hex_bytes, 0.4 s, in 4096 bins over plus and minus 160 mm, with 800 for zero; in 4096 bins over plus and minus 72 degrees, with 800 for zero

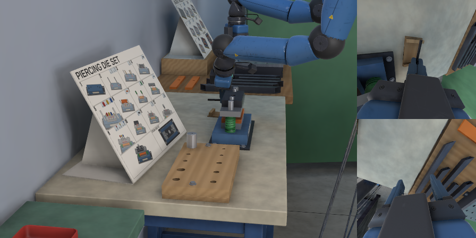R 216 357 2051, 0 100 0, -43 0 90, 70. L 153 448 1759, 7 86 50, 24 -50 83, 6. Base. Camera 513, 0 28 96, 100 1 0

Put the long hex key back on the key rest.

8008008008008008004168347F78C87F4707916FFF8007FE7FF
